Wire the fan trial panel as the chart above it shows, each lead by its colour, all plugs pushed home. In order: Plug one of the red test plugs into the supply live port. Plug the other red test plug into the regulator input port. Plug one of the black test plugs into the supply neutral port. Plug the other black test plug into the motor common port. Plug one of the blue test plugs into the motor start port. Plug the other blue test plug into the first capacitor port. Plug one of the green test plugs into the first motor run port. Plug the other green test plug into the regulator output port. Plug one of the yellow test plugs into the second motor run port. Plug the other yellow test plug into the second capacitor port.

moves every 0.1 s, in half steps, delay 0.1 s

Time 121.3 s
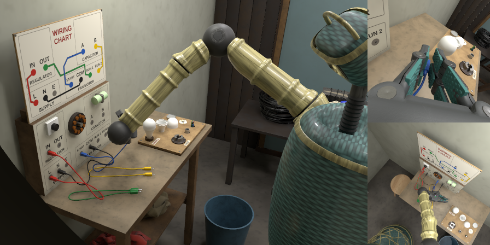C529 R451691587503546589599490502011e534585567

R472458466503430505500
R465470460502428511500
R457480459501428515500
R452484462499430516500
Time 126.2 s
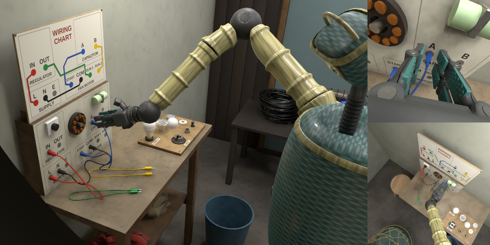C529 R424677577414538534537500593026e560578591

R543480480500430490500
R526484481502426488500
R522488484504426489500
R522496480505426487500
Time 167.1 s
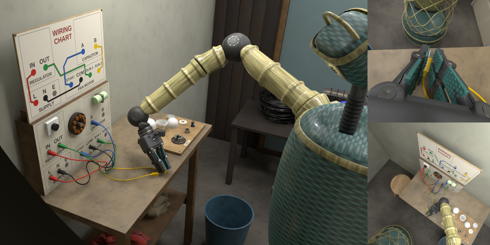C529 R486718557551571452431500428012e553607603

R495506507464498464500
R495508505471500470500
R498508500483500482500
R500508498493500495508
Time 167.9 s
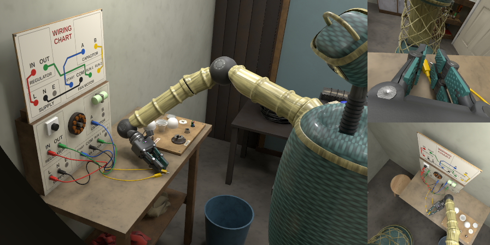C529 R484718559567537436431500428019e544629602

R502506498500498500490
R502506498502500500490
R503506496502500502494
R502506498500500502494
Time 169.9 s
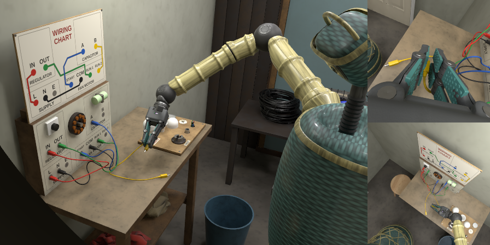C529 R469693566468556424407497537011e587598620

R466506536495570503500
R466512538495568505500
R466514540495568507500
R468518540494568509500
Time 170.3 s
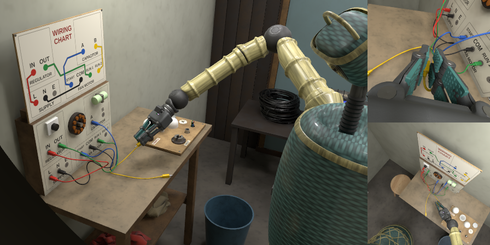C529 R461694574432552448438498578011e599600625

R467520542494566509500
R467522544496566509500e518608532
R463522544498566512500e492594519
R459518541499566514500e466588508
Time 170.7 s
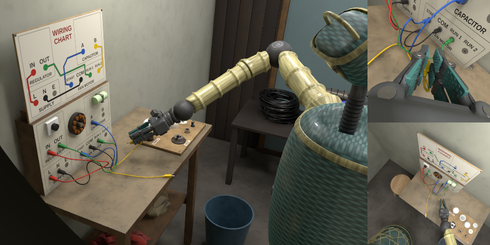C529 R454699584413546485483499599011e606619632

R455518540499564514500e444572497
R449520541502560513500e425556487
R446520536502552509500
R450516525501536504500
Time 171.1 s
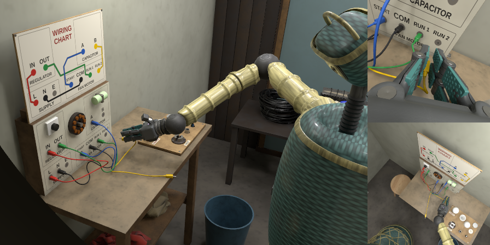C529 R444703593411539526528500596011e595633632

R460510517502520502500
R474504507
R490500500502502500500
hold
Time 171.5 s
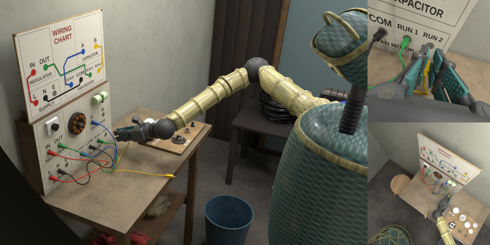C529 R437705597415537538541500591011e583637628

hold
R483496505500502500500
R467494512
R466496516
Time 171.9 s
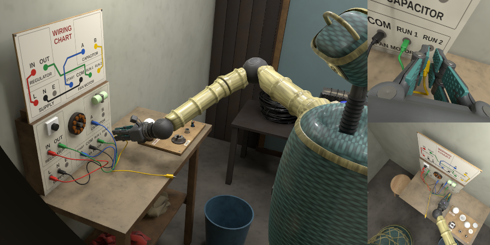C529 R434704598415537539541500591011e582637627

R471498515
R477500512
R484504507
R489504502
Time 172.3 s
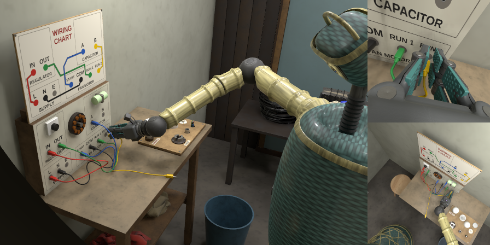C529 R428704601415537539542500591011e578636626

R492500500
R494500501
R496500497
R496500497
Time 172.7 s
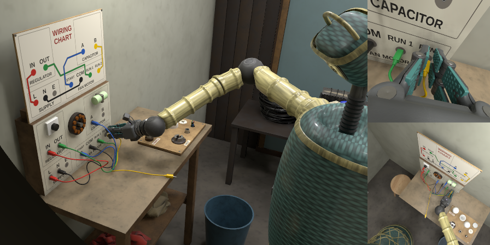C529 R428705601416537539542500591011e577637625

hold
hold
R490500500
R485500501
R490502500
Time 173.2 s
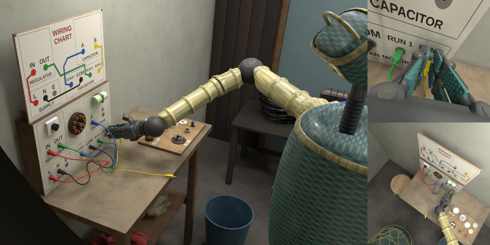C529 R427705601416537539542500591011e576637625

R492502500
hold
hold
R492502498500498502510
R492502498500498502507
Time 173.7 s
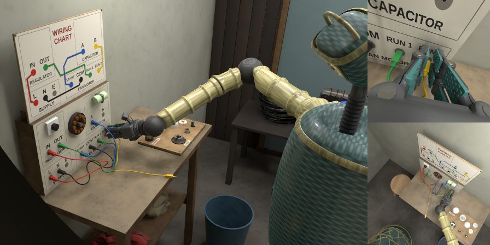C529 R426705602416537539542500591011e576636625

hold
R500500502
R506500501
R511500496
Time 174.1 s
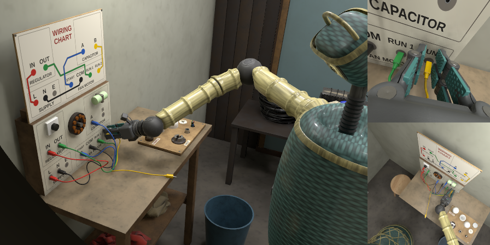C529 R425705601415537538541500591021e575637624

R511500494
hold
hold
R500500498500500500482
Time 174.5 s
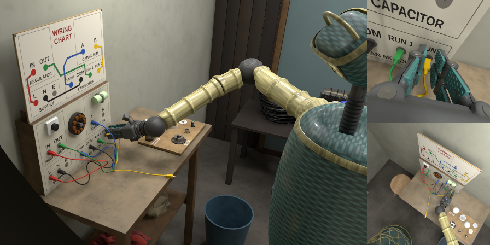C529 R427705601415537538541500591018e577637625

hold
hold
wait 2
R498498500
R494500501
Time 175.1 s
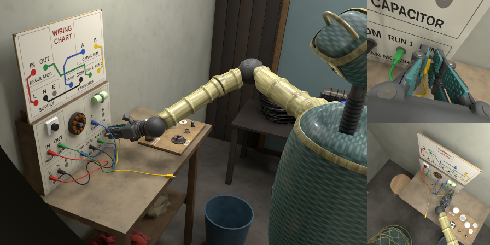C529 R427705601415537538541500591011e577637625

R487500506
R480500508
R476500508
hold
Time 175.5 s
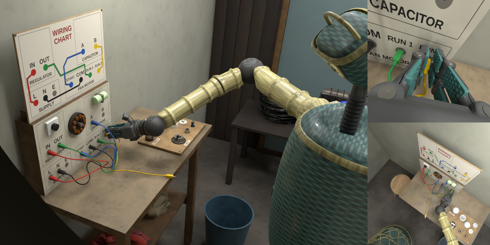C529 R426705602416538538541500591011e576637625

R487500504
R492500500
R496500497
R503500495
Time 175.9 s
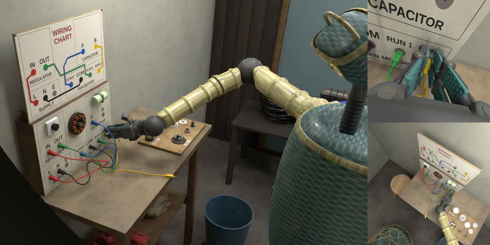C529 R426705602416538539542500591011e576637625

R503498495
R505498495
hold
hold
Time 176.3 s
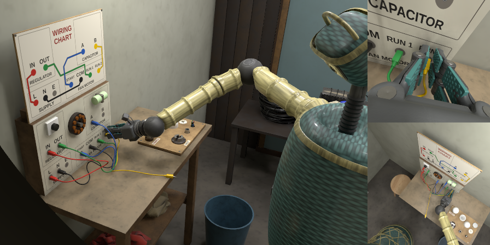C529 R426705602415536539542500591011e576637625

R503498495500500498515
hold
hold
hold
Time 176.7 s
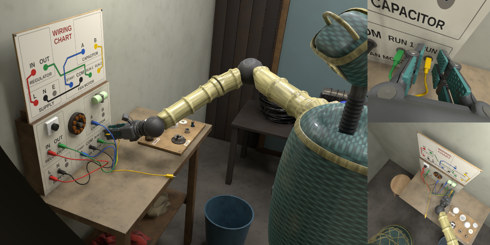C529 R427705601416537539542499591026e576637625

R513496494
R538490481498498500500
R565480470498486498500
R582470465497468495500
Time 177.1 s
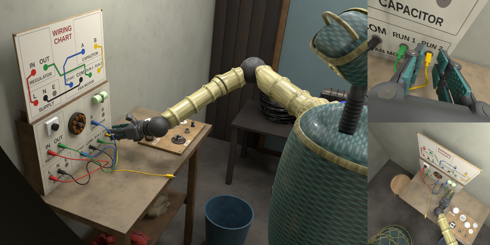C529 R433704598415538537540500592026e579636626

R584466468496452491500
R571466473496442487500
R558470477496440487500
R545474480498446489500
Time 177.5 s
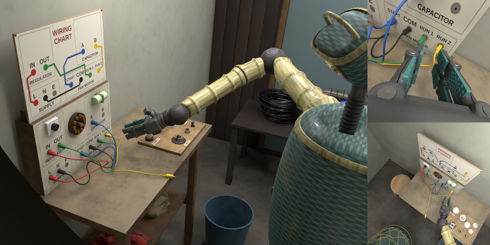C529 R449697592410544504505500600026e601627632

R538476483500450490500
R532478482500446488500
R529480477501440486500
R528484473503434484500e446390442
